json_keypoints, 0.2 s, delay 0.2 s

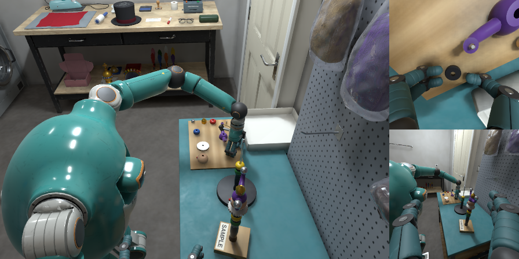R 266 -306 411, 32 95 -7, 94 -31 13, 126, tips 0 -75 146, 12 74 147, -12 74 147. L 550 336 14, 1 0 -100, 57 82 0, 38, tips 0 28 129, 12 -27 131, -12 -27 131. Base. Camera 323 -564 934, 4 76 -65, 100 -6 -1
{"right": {"points": [228.1, -419.5, 419.7, 197.3, -283.7, 401.5, 335.1, -328.5, 420.4], "thumb": [0.0, -74.9, 145.6], "index": [11.5, 73.6, 146.7], "middle": [-11.5, 73.6, 146.7]}, "left": {"points": [549.8, 336.6, 133.7, 566.9, 360.1, 13.7, 534.0, 312.1, 13.7], "thumb": [0.0, 28.3, 129.4], "index": [11.5, -27.0, 130.7], "middle": [-11.5, -27.1, 131.0]}, "base": [0.0, 0.0, 0.000]}

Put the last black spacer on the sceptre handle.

{"right": {"points": [228.2, -419.6, 419.3, 197.3, -283.8, 401.1, 335.1, -328.5, 419.9]}, "left": {"points": [549.2, 336.0, 126.7, 566.4, 359.4, 6.7, 533.5, 311.6, 6.7], "thumb": [0.0, 28.1, 130.0], "index": [11.5, -26.9, 130.8], "middle": [-11.5, -27.0, 131.1]}, "base": [0.2, -0.1, 0.000]}
